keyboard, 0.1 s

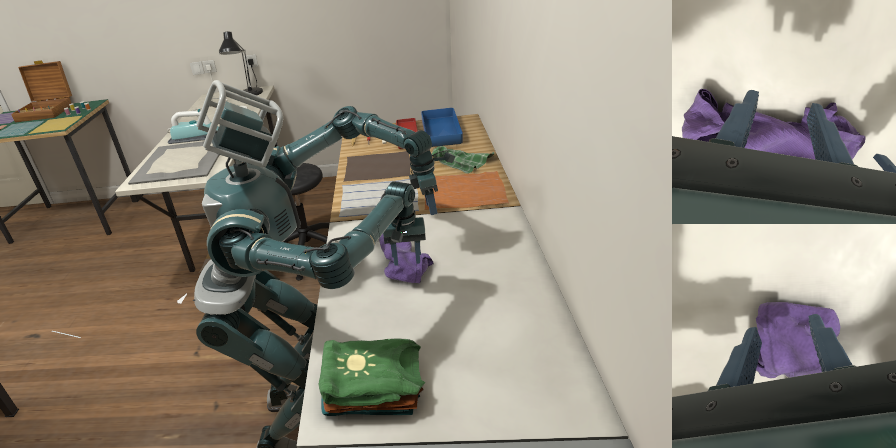R 77 863 1202, 1 100 0, -100 1 6, 50. L 177 809 1386, 13 99 -2, 3 -2 -100, 51. Base. Camera 950, -7 51 86, 99 14 0

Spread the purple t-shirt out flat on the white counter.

L> d1 s3 e2
